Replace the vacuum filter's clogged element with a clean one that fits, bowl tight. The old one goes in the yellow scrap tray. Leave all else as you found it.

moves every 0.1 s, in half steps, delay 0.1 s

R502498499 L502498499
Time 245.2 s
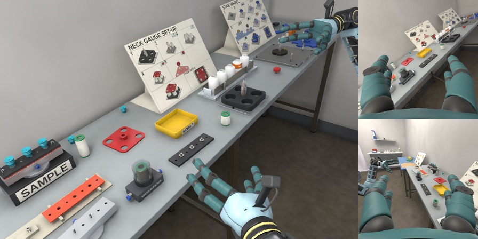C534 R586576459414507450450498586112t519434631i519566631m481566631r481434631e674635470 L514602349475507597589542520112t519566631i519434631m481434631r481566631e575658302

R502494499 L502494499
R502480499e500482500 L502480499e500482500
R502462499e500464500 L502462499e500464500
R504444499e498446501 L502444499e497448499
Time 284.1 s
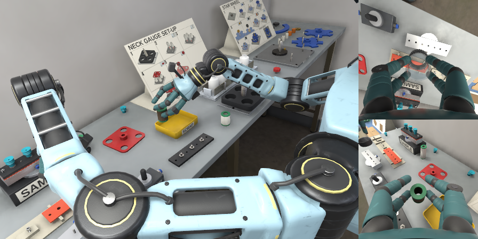C534 R476613440418555485483501598026t519479631i519521631m481523632r481478631e589620451 L428611366500600500466500406028t520522630i519478630m481476630r481525630e474575307

R534516617502532499500m500492498 Li504530486m503535482r503463481
R528538594500528500500r500508498 Li504530486m503535482r503463481
R520556565500520500500 Li504530486m503535482r503463481
R512564536500514500500m500491497 Li504530486m504535482r503463481
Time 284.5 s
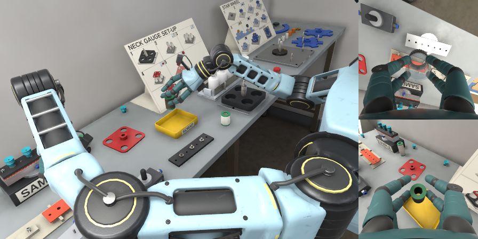C534 R481616460417555500500501600026t519479631i519521631m481523632r481478631e595621454 L428611366500600500466500406028t520522630i519478630m481476630r481525630e474575307

R507554514 Li504530486m504535482r504463481
R504536505r500509498 Li504530486m504535481r504463480
R503520501 Li504530486m504535481r504463480
Li504530486m504535481r504463480
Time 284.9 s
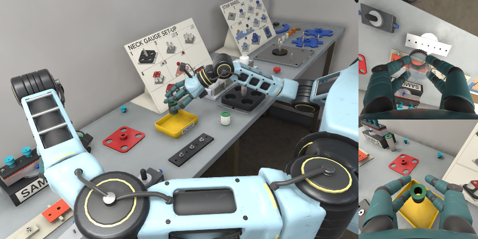C534 R482625464417555505506501600026t519479631i519521631m481522631r481477631e599624453 L428611366500600500466500406028t520522630i519478630m481476630r481525630e474575307

Rm500491497r500510497 Li504530486m504535481r504463480
Li504530486m504535481r504463480
Li504530486m504535481r504463480
R504498499m500490498r500510497 Li504530486m504535481r504463480
Rr500511497 Li504530486m504535481r504463480
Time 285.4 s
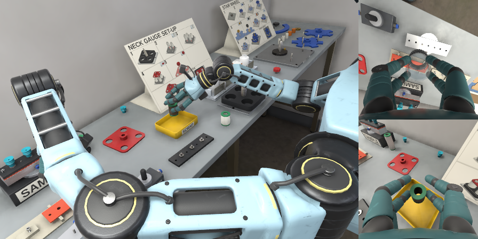C534 R482626464417555505507501600026t519479631i519521631m481522631r481478631e599624453 L428611366500600500466500406028t520522630i519479630m481476630r481525630e474575307

R504508499 Li504530486m504535481r504463480
R506526498501502502500 Li504530486m504535481r504463480
R507542496m500489497 Li504530486m504535481r504463480
R507550496 Li504530486m504535481r504463480
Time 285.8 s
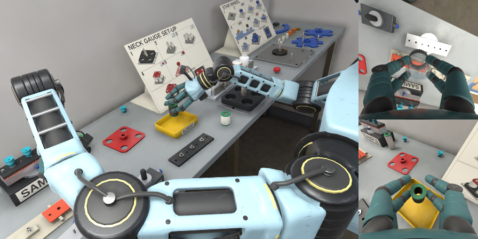C534 R482627464417555505507500600026t519479631i519521631m481522631r481478631e599625453 L428611366500600500466500406028t520522630i519479630m481476630r481525630e474575307

R506548498r500511497 Li504530486m504535481r504463480
R504546499m500488497 Li504530486m504535481r504463480
R504538499502500499500r500512497 Li504530486m504535481r504463480
R504526499m500488496e501512489 Li504530486m504535481r504463480
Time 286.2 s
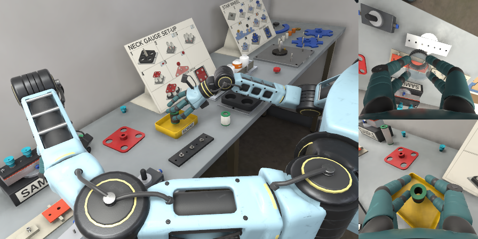C534 R483635464416555506507500600026t519479631i519521631m481522631r481478631e602627451 L428611366500600500466500406028t520522630i519479630m481476630r481525630e474575307

Rr500512496 Li504530486m504535481r504463480
Li504530486m504535481r504463480
Rm500488496 Li504530486m504535481r504463480
Rm500487496r500513496 Li504530486m504535481r504463480
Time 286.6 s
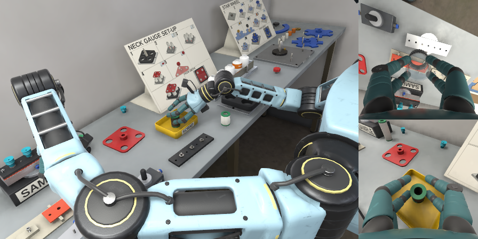C534 R483639464417555506507500600026t519479631i519521631m481522631r481478631e602629450 L428611366500600500466500406028t520522630i519479630m481476630r481525630e474575307

Li504530486m504535481r504463480
Li504530486m504535481r504463480
Li505530486m504535481r504463480
Rt500488500i500512500m500499498r500500498 Li505530486m504535481r504463480
Rt500482500i500518500m500508499r500491499 Li505530486m504535481r504463480
Rm500511499r500488499 Li505530486m504535481r504463480
Rm500513499r500487499 Li505530486m504535481r504463480
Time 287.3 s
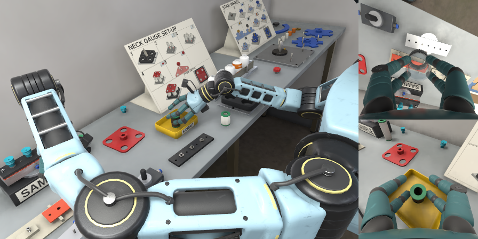C534 R483639464417555506507500600049t519467631i519532632m481525630r481474630e602629450 L428611366500600500466500406028t520522630i519479630m481476630r481525630e474575307

R504488501m500511501r500489501 Li505530486m504535481r504463480
R508468499m500508501 Li505530486m504535481r504463480
R515440499 Li505530486m504536481r504463480
R521414499 Li505530486m504536481r504463479
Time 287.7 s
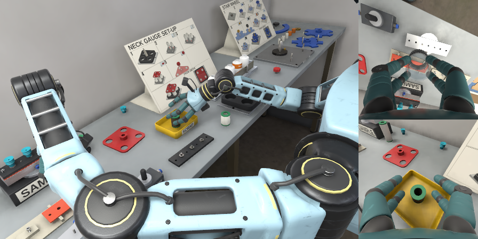C534 R484636464417555506507500600061t519461631i519538631m481537631r481462631e602629450 L428611366500600500466500406028t520522630i519479630m481476630r481525630e474575307

R539402497500498500500 Li505530486m504536481r504463479
R566408496500496500500 Li505530486m505535481r504463479
R594430497499494498500 Li505530486m505536481r504463480
R614458499499492498500e587494521 Lt498482494i505530486m505536481r504462480
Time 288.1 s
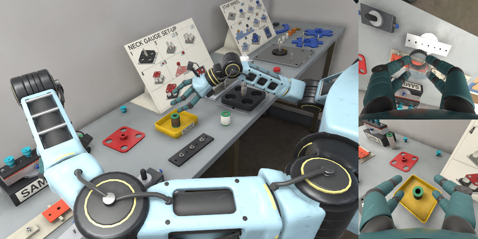C534 R490622464417555506507499600061t519461631i519539631m481539631r481461631e604625454 L428611365500600500466500406028t520522630i519479630m481476630r481525630e474575307

R626480497499492496500e606496514 Li505531486m505536481r504462480
R630494497499490496500e619492508 Li505531486m505536480r505462479
R632500497499490496500e628482503 Li505531486m505536481r505462480
R632502497501490496500e634474496 Li505530486m505536481r505462480
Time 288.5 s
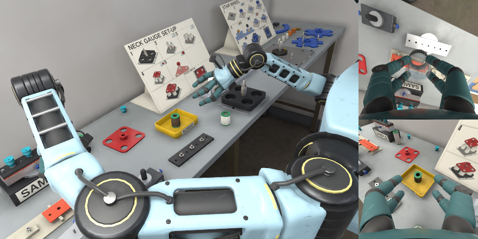C534 R510618463417556502503500600061t519461631i519539631m481539631r481461631e621624457 L428610366500600500466500406028t520522630i519479630m481476630r481525630e474575307

R623514496501492496500 Li505530486m505536481r505463480
R602532495501492496500 Li505530486m505535481r505463480
R572548494 Li505530486m505535481r505463480
R541556496 Li505530486m505535481r505463480
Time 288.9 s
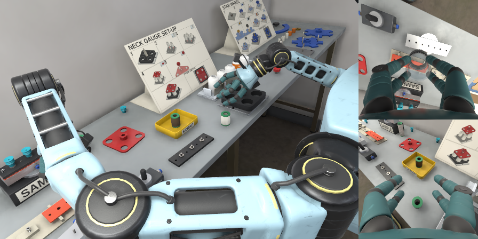C534 R530622463418557499498499600061t519461631i519539631m481539631r481461631e645619454 L428610366500600500466500406028t520522630i519478630m481476630r481525630e474575307

R520550497 Lt498483494i505530486m505535481r505463480
R508534499499498498500 Li505530486m505535481r505463480
R504518499 Li505530486m505535481r505463480
Lt498482494i505530486m505535481r505463480
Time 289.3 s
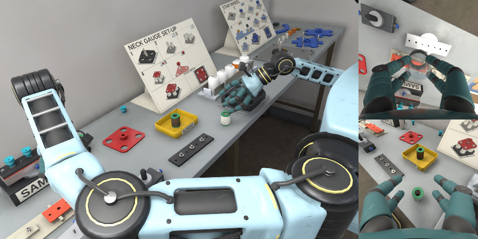C534 R532628463418558498497500600061t519461631i519539631m481539631r481461631e649619452 L428611366500600500466500406028t520522630i519479630m481476630r481525630e474575307

Li505530486m505536481r505463480
Li505530486m505536481r505463480
Li505530486m505536481r505463480
Li506530486m505535481r505463480
Li506530486m505535481r505463480
R502506499 Li506530486m505535481r505463480
R499520498 Li506530486m505535481r505463480
R494534496 Li506530486m505535481r505463480
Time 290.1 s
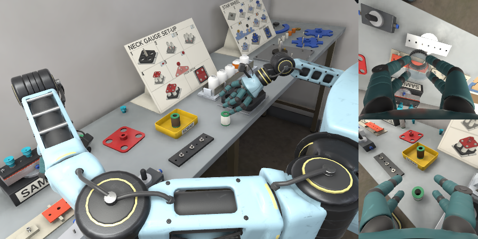C534 R532629462419558498497500600061t519461631i519539631m481539631r481461631e649620452 L428610366500600500466500406028t520522630i519478630m481476630r481525630e474575307

R490540497 Li506530486m505535481r505463480
R489540498 Li506530486m505535481r505463480
R490538497 Li506530486m505535481r505463480
R492530496 Li506530486m505535481r505463480
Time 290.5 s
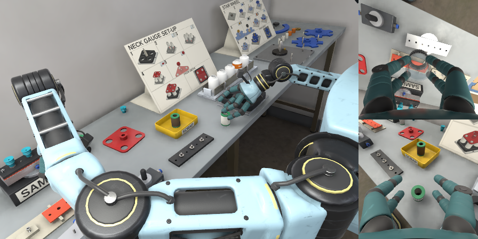C534 R530635462419558497497500600061t519461631i519539631m481539631r481461631e649622450 L428610366500600500466500406028t520522630i519478630m481476630r481525630e474575307

R495522498 Li506530486m505535481r505463480
Li506530486m505535481r505463480
Li506530486m505535481r505463480
Li506530486m505535481r505463480
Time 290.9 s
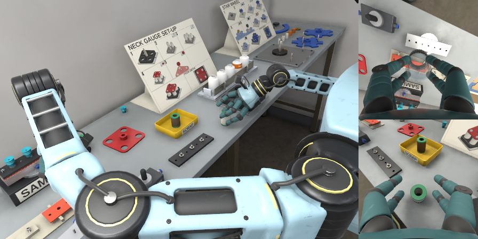C534 R529639462419558497497500600061t519461631i519539631m481539631r481461631e648623449 L428610366500600500466500406028t520522630i519478630m481476630r481525630e474575307

Li506530486m505535481r505463480
Rt500512500i500488500m500488500r500512500 Li506530486m506535481r505463480
Li506530486m506535481r505463480
R502500499t500512500i500488500m500488500r500512500 Li506530486m506535481r505463480
Rt500505500i500495500m500495500r500505500 Li506530486m506535481r506463480
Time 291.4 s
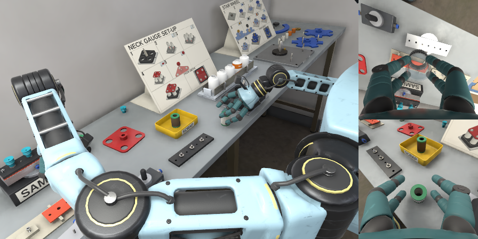C534 R529639462419558498497500600046t519469631i519532631m481532631r481468631e648623449 L428610366500600500466500406028t520522630i519478630m481476630r481525630e474575307

Rt500509498i500486497m500486497r500514497 Li506530486m506535481r506463480
Rt500505500i500495500m500495500r500505500 Li506530486m506535481r506463480
Rt500505499i500492498m500492498r500508498 Li506530486m506535481r506463480
Rt500513495i500480492m500478491r500522491 Li506530486m506535481r506463480
